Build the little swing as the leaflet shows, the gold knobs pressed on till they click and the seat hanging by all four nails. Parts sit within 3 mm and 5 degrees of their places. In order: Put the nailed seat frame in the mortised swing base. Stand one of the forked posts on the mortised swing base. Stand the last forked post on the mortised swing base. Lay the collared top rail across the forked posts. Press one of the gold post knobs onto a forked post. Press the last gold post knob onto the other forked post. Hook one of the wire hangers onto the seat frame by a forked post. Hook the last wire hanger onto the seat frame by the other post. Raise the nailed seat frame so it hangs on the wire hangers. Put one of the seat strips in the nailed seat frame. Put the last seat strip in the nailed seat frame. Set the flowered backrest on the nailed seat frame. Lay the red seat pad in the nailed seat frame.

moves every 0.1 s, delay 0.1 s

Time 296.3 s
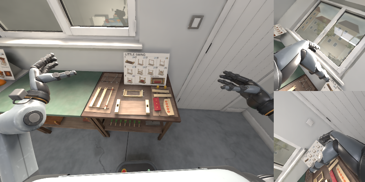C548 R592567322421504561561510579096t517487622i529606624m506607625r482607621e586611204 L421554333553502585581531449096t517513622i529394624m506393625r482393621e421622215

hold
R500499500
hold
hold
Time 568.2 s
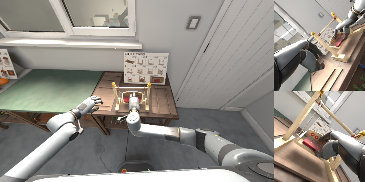C548 R492645352503580559503441580051t520539623i529605624m506607625r487540567e574612275 L435629335520580557449558436026t517474623i525432625m506432625r486432621e383593209

R500500503501500500500
R500500502501500500500t500501500
R500500502501500500500
R500500502501500500500
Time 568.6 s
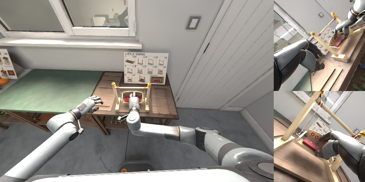C548 R492645353503579561503439579051t520539623i529605624m506607625r487540567e574611276 L435629335520580557449558436026t517474623i525432625m506432625r486432621e383593209

hold
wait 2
R501501501
R501501502501500500500
R501501503t500501499
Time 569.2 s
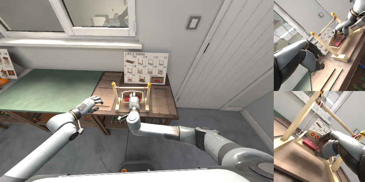C548 R492646354503579561503439579050t520540623i529605624m506607625r487540567e574611276 L435629335520580557449558436026t517474623i525432625m506432625r486432621e383593209

R500500504502500500500t500498500
Rt500497500
R500499502501500500500t500497500
hold
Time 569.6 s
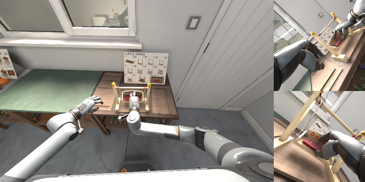C548 R492645355503578563503437578051t520539623i529605624m506607625r487540567e574611276 L435629335520580557449558436026t517474623i525432625m506432625r486432621e383593209

Rt500500499
Rt500504498
Rt501508497
Rt501506499
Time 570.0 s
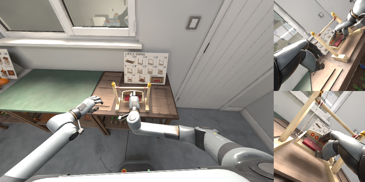C548 R492645355503577563503437577050t520540621i529605624m506607625r487540567e574611276 L435629335520580557449558436026t517474623i525432625m506432625r486432621e383593209

Rt500501501
Rt500497502
hold
Rt498490502
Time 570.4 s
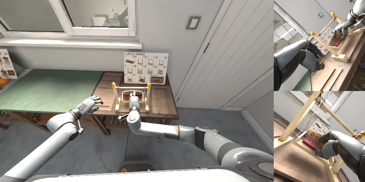C548 R492645355503577563503437577048t521542622i529605624m506607625r487540567e574611276 L435629335520580557449558436026t517474623i525432625m506432625r486432621e383593209

Rt498490502
Rm500500499
Rt499490501
Rt499490500i500503499m500502499
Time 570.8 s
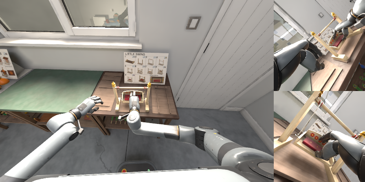C548 R492645355503577563503437577052t520537623i529604624m506606624r487540567e574611277 L435629335520580557449558436026t517474623i525432625m506432625r486432621e383593209

Ri500505498m500503499
Rt499490500i501506498m500504500
Rt499497500i500502499m500500501
Rt500503500i500499500
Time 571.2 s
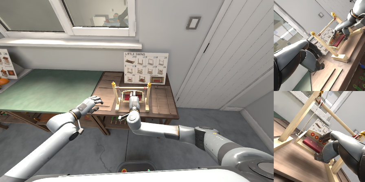C548 R492645355503577563503437577065t519527622i529609622m506609624r487540567e574611276 L435629335520580557449558436026t517474623i525432625m506432625r486432621e383593209

Rt500505501i500496502
Ri500495502m500499500
Ri500495502m500499500
Rt500500501i500500501
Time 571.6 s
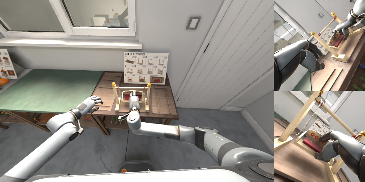C548 R492645355503577563503437577057t519532623i529604624m506607625r487540567e574611276 L435629335520580557449558436026t517474623i525432625m506432625r486432621e383593209

Ri500502499
Rt500501500i500503499
R500501499498500500500t501502499
R501502497496500500500t500500499
R501501495494500500500t500498499
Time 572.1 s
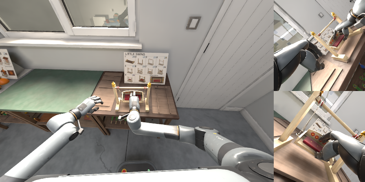C548 R492646354503579561503439579057t519533623i529606624m506607625r487540567e574611276 L435629335520580557449558436026t517474623i525432625m506432625r486432621e383593209

R500499494493500500500
R500498492493500500500t500499499
R500499491494500500500t500502500
R500499491494500500500t500502501
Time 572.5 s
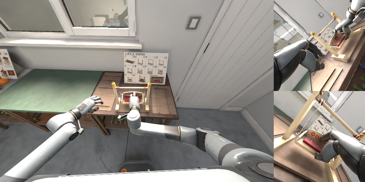C548 R492646351502585553503447585058t519532622i529606623m506607625r487540567e575612275 L435629335520580557449558436026t517474623i525432625m506432625r486432621e383593209

R500498492493500500500t500501501
R500498493493500500500
R500498494494500500500t500499501
R500498495495500500500e501498502
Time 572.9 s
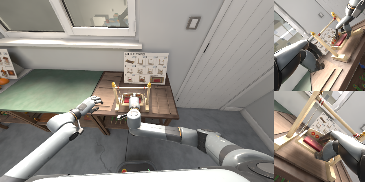C548 R492645347502590544503456590058t519532623i529606623m506607625r487540567e575612274 L435629335520580557449558436026t517474623i525432625m506432625r486432621e383593209

R500498496496500500500
R500499497497500500500
R500499498497500500500
R499499498497500500500
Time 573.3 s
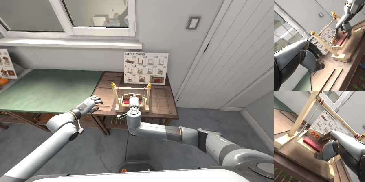C548 R492645346502592539503461592058t519532624i529606623m506607625r487540567e575612274 L435629335520580557449558436026t517474623i525432625m506432625r486432621e383593209

R499499497497500500500
R499499495496500500500
R499498495495501500500
R498500496494501501500
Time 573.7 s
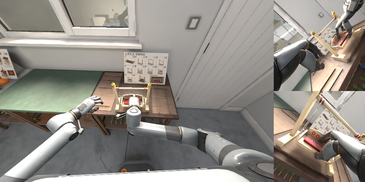C548 R491644344502594533504467594058t519532624i529606623m506607625r487540567e575612274 L435629335520580557449558436026t517474623i525432625m506432625r486432621e383593209

R499503498495500501500
R500504499496500500500
R500504500497500499500
hold
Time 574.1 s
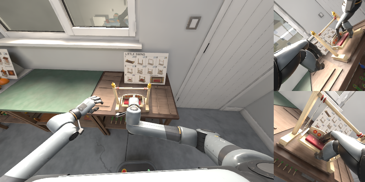C548 R491646343501596527504473596058t519532624i529606623m506607625r487540567e574613274 L435629335520580557449558436026t517474623i525432625m506432625r486432621e383593209

hold
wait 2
R500501501501500501500
R500502502503500501500
R500503502504500500500
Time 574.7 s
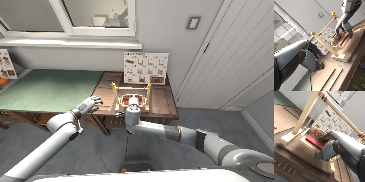C548 R491646343501596528504472596058t519532624i529606623m506607625r487540567e574613274 L435629335520580557449558436026t517474623i525432625m506432625r486432621e383593209

R499503502503499500500
R499502501
R500502500
hold
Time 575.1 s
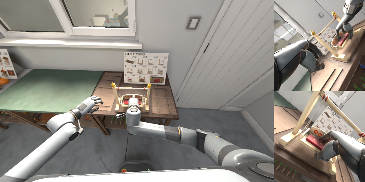C548 R491647344501595531503469595058t519532624i529606623m506607625r487540567e574613274 L435629335520580557449558436026t517474623i525432625m506432625r486432621e383593209

R500501500
hold
hold
Rt498488500
Rt500499500m500499500
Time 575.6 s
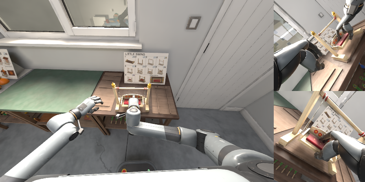C548 R491648344501595532503468595061t518529624i529606623m506607624r487540567e574613274 L435629335520580557449558436026t517474623i525432625m506432625r486432621e383593209

Rt502509499
Rm500498501
hold
Rt501505499
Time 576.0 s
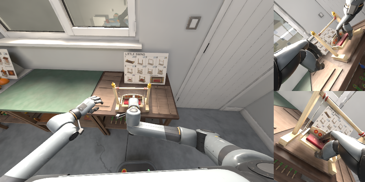C548 R491648344501595532503468595054t520536624i529606623m506608625r487540567e574613274 L435629335520580557449558436026t517474623i525432625m506432625r486432621e383593209

Rt501508498
Rt501507498m500497500
Rt501505498m500496500
Rt500500499m500495500
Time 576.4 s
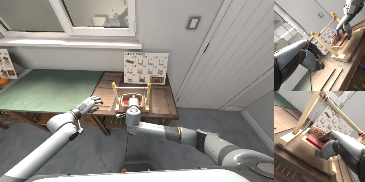C548 R491648344501595532503468595049t521541622i529606623m506607624r487540567e574613274 L435629335520580557449558436026t517474623i525432625m506432625r486432621e383593209

Rt499497499
Rt499496500
Rt500498499m500498501
Rt500501499m500500501
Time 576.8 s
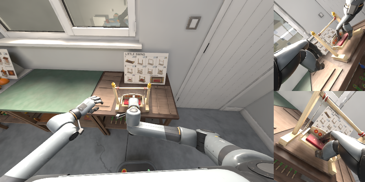C548 R491647344501595532503468595051t520538622i529606623m506605624r487540567e574613274 L435629335520580557449558436026t517474623i525432625m506432625r486432621e383593209

Rt500501501m500501501
Rm500502501
Rm500502501
Rt500500501m500501500
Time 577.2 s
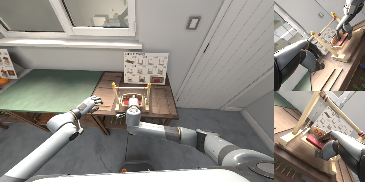C548 R491648344501595532503468595052t520539622i529606623m506609625r487540567e574613274 L435629335520580557449558436026t517474623i525432625m506432625r486432621e383593209

Rm500499500
Rm500498499
Rt500499500
R500500499m500498499
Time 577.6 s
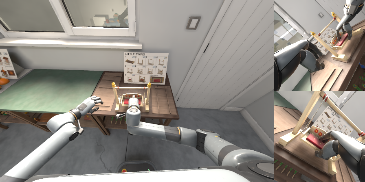C548 R491648344501595532503468595052t520538623i529606623m506608624r487540567e574613274 L435629335520580557449558436026t517474623i525432625m506432625r486432621e383593209

R500500498m500497499
R500499497m500496500
R500497497m500497501
R500494496m500499502
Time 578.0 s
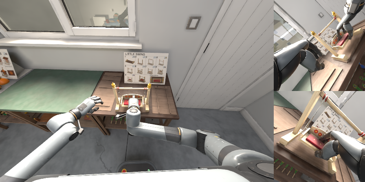C548 R491647343501595531503469595051t520538623i529606623m506605624r487540567e574613273 L435629335520580557449558436026t517474623i525432625m506432625r486432621e383593209

R500493495m500502501
R501493493502500500500
R501492491503500500500
R502489487504500500500e505499498
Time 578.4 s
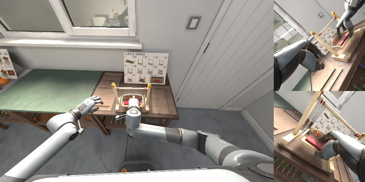C548 R491644340501594533503467594052t520538623i529606623m506606625r487540567e575613272 L435629335520580557449558436026t517474623i525432625m506432625r486432621e383593209

R505487484505500499500e509499497
R512485479506500499500e514499492
R517483476506500500500e520498488
R520482475506500500500e522496487
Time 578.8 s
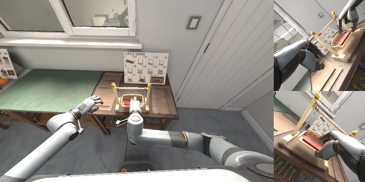C548 R495637331501591541503459591052t520538623i529606623m506606625r487540567e581612269 L435629335520580557449558436026t517474623i525432625m506432625r486432621e383593209

R520482477506500500500e521495487
R517485480505500500500e518495488
R514489484504500500500e514495490
R511492489503501499500
